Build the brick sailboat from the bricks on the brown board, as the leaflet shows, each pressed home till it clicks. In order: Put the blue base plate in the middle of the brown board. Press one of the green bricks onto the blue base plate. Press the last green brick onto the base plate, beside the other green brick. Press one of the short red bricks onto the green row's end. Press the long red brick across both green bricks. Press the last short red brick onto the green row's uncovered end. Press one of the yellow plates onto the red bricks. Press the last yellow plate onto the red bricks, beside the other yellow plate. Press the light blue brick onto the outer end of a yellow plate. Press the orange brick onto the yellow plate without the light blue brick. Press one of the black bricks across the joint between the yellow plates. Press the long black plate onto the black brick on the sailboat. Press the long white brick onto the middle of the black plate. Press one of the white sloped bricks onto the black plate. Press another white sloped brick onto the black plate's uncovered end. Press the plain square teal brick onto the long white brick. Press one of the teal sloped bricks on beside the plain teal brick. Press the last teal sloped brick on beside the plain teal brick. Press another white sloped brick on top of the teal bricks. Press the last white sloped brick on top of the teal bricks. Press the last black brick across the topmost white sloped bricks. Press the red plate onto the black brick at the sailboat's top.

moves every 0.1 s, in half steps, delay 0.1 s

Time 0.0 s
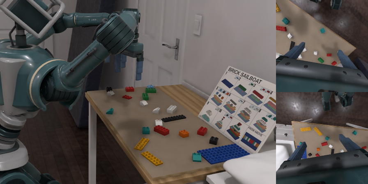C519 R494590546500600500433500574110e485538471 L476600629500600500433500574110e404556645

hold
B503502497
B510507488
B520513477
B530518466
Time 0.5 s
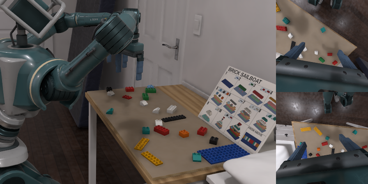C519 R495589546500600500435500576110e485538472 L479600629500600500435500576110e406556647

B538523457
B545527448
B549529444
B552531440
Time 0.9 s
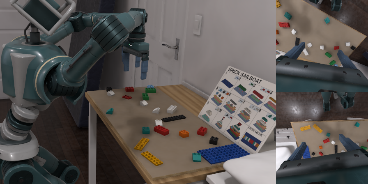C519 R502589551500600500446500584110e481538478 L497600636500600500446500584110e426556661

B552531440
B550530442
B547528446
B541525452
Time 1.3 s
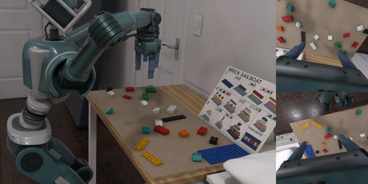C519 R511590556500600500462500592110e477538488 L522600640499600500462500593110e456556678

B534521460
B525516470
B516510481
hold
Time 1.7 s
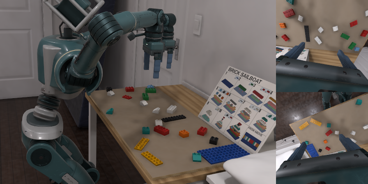C519 R517590558500600500473500596110e476538494 L537600640499600500473500596110e479556686

hold
hold
hold
hold
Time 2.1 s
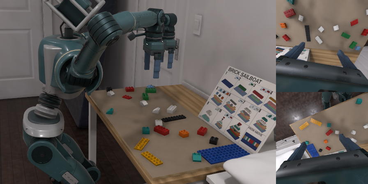C519 R517590557500600500473500596110e476538495 L538600639499600500473500596110e481556686

hold
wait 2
R502500498500502500500
R507498491502506498500
R516494482506510497500
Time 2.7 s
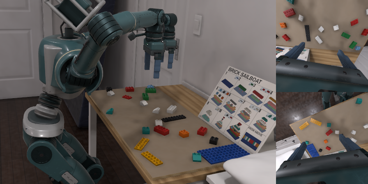C519 R517590557500600500474500596110e476538495 L538600640499600500473500596110e481556686

R523492473507516495500
R528492464507522495500
R534494455509528495500
R539496444513532494500
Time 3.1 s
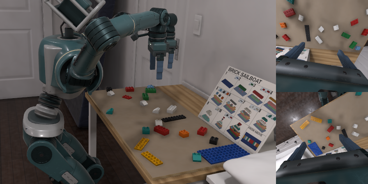C519 R522588551503600504485496599110e474542490 L538600640499600500473500596110e481556686

R542500432515538494500
R544506424516542496500
R546516419518546498500
R544528418518548500500
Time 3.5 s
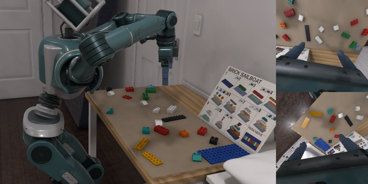C519 R531588537509599514513485598110e471553482 L538600639499600500473500596110e481556686

R543542416519548504500
R542556420519548508500e498588472
R541572426522550513500e505594479
R540584438522548515500e515598488
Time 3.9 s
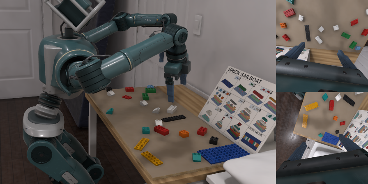C519 R540598519514596524548472583110e470572474 L538600640499600500473500596110e481556686

R546592450523550519500e522602497
R552588463521552521500e536596511
R555576475521552521500e543582521
R561564490519548520500e552568529
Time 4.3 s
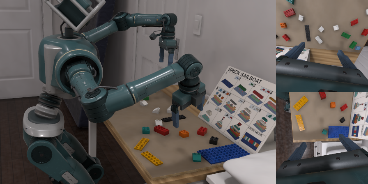C519 R550617508512593536579469554110e475593474 L538600639499600500473500596110e481556687

R563560504515542522500e557554537
R565558520511538523500e562544544
R565552532505534522500e567532550
R564544540499530520500e568518554
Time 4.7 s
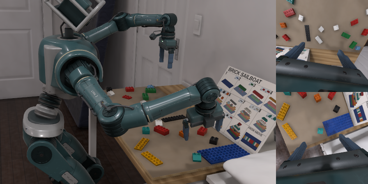C519 R563631509509590543596480521110e487606482 L538600639499600500473500596110e481556686

R561532549495526521500e566506558
R559522553492524519500e567494562
R555510551488522516500e560484561
R551498550485520512500e554476559
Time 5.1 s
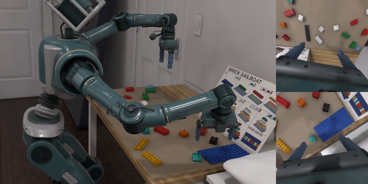C519 R577638519503592539600497501110e503608495 L538600640499600500473500596110e481556686

R545488551483520508500e550474558
R541482551479518507500e544470561
R535478552479514507500e540460561
R529476555476512505500
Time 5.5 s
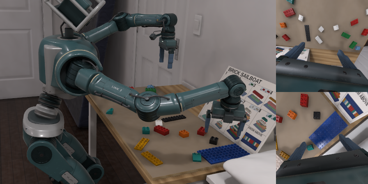C519 R587637530500597526599504487110e514602508 L538600640499600500473500596110e481556686

R521476554476510503500
R514476549480508501500
R511478541484508500500
R508482531486506500500
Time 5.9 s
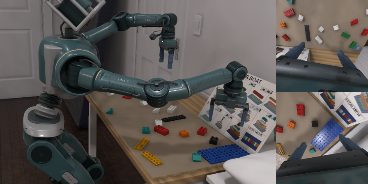C519 R592631542499600509598503478110e521595522 L538600640499600500473500596110e481556686

R505486524488504500500
R504488518492502499500
hold
R501498504500500498500
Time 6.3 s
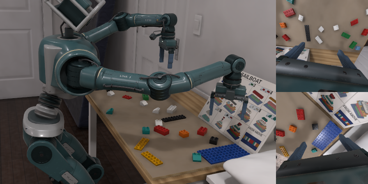C519 R593627547499600500597501474110e523591528 L538600640499600500473500596110e481556686

hold
hold
R499506494500510500500 L495508527500502500460
R498514488500522500500 L491516558500504500460
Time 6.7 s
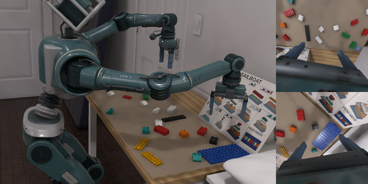C519 R593627548500600500597500474110e523591528 L538600639499600500473500596110e481556686

R500522484500528502500 L488532578500506500460
R500528482500532502500 L487546582500506500460
R497532480500534500500 L485554585500506500460
R497532480500534500500 L485554585500506500463
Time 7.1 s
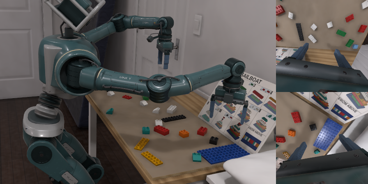C519 R593632545500600500590500455110e523594526 L535607655500600500477500597082e476560699

R498532482500534500500 L485558587500506500500e463528555
R500532482500534500500 L487558584500506500500
R499532480500534500500 L487558582
R500534482500534500500 L488560580502504500500
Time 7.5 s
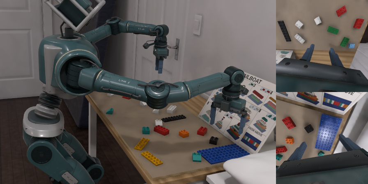C519 R593639540500600500575500434110e521598522 L532620673500600499482501598046e468567712

R498534482500532500500 L488564580502506500500
R497534480502532502500 L486564580500506500500
R500534482502532500500 L486564580500506500500
R498532486500528500500 L488564576500506500500
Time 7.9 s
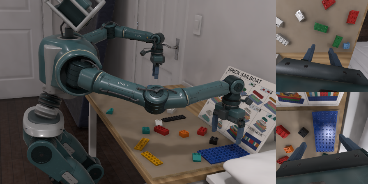C519 R592646536500600500556500417110e520602520 L529634691500600500485500599045e460575720

R498526488500522500500 L489564570500504500500e478520517
R499518490500516500500 L490558562502504500500e483518512
R499510494 L494546545
L496536529500502500500
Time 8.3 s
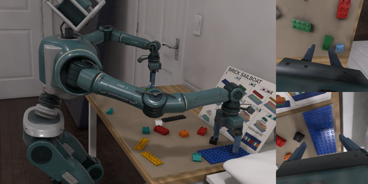C519 R592652534500600500540500408110e519605518 L527647707500600500489500599045e455580724

R502500502500500500500 L498520512
hold
R500500500
hold
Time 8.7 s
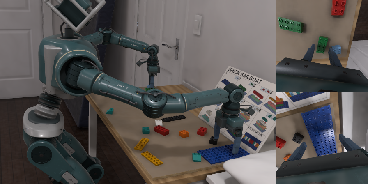C519 R592653533500600500539500408110e519605519 L526653711500600500490500600045e454583725

hold
hold
R500526498500498500500
R498552498
R498550498
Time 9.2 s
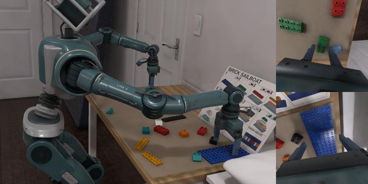C519 R592656533500600500540500408110e518606519 L526652711500600500490500600045e454583725

R500530500
hold
hold
R500500500500500500475
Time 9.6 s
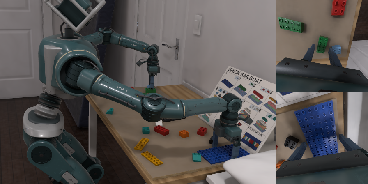C519 R592662533500600500540500409110e518609519 L526652711500600500490500600045e454583725

hold
hold
hold
R500494500500500500490
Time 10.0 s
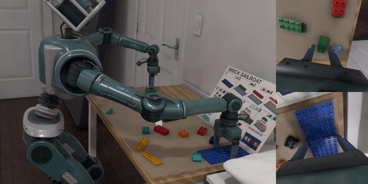C519 R592662533500600500540500409095e518609519 L526652710500600500490500600045e454583725

R500468500500500500490
R496440503500498500500
R480442519500492500500
R459464538500486500500
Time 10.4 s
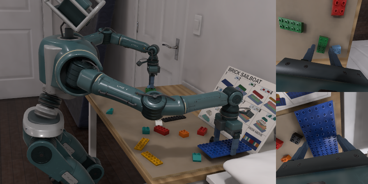C519 R591654534500600500542500409095e518607518 L526652711500600500490500600045e454583725

R439482554500480502500
R426486566500476502500
R419490573500474500500
R419494571500474502500
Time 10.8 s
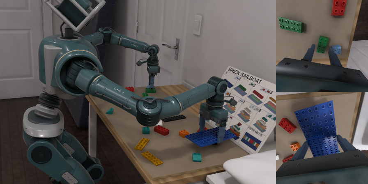C519 R577649546501600500555500417095e514609510 L526652710500600500490500600045e454583725

R420494571500474502500e492498485
R421496573500474502500e496488488
R421496573500474502500e501486496
R420500571500474502500e504492503
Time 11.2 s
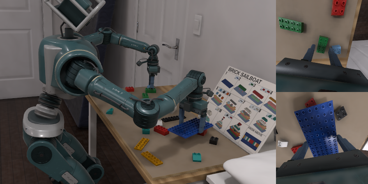C519 R560648562500600499571499429095e511610507 L526652710500600500490500600045e454583725

R421500573502474502500e508498513
R419500575502474502500e513494519
R421500573500474500500e518492526
R421502573500474500500e519500534
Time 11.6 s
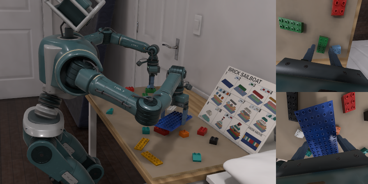C519 R542648578500600500583500445095e513608509 L526652710500600500490500600045e454583725

R422504571500476502500e522492542
R420504571500474502500e523494549
R422504571500474500500e522502560
R422506571500474500500e524490563
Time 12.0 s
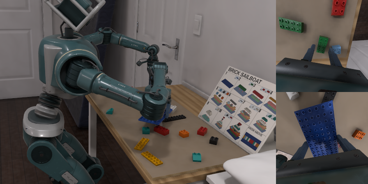C519 R525649594500600500593500462095e518607518 L526652710500600500490500600045e454583725

R420510571500474502500e523486570
R424514568500476502500e516504575
R433524559502478500500
R448534547500484500500
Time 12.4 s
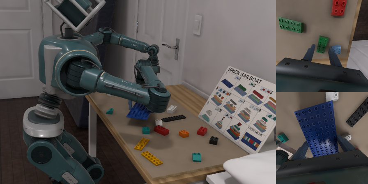C519 R508651609500600500598500481095e522606534 L526652711500600500490500600045e454583725

R471540528500490500500
R493540509
R500530500
R500520498
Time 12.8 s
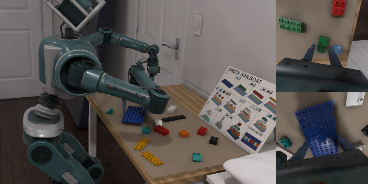C519 R503660614500600500599500487095e522611541 L526652710500600500490500600045e454583725

R500512500
R502508500
hold
R502506498
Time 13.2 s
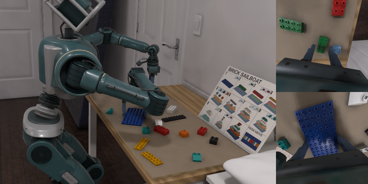C519 R503662614499600501599501487095e522613541 L526652710500600500490500600045e454583725

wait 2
L500520500
L500538500500500500494
L500536500
L500524500
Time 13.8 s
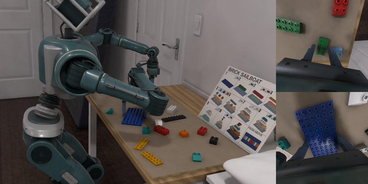C519 R503662614499600501599501487095e522613540 L526657710500600500490500600042e455585725

hold
hold
R502506498498502498515 L500500500500500500481
hold
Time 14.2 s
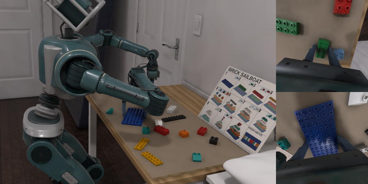C519 R503662614499600501599501487095e522613540 L526660711500600500490500600039e455586725

hold
R504506499500500500500
R504498499 L500496500500500500490
R504468499 L500468500
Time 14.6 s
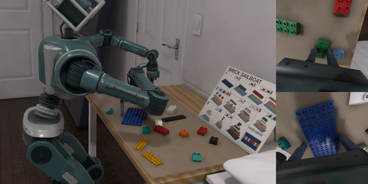C519 R502662614500600500599500486109e522613541 L526660711500600500490500600030e455586725

R506436497500500500460 L499440496
R523438489500502500460 L494442472500490500500
R548460480500506500460 L487464445500480500500
R571478469500510500460 L482482424500472500500e503478496
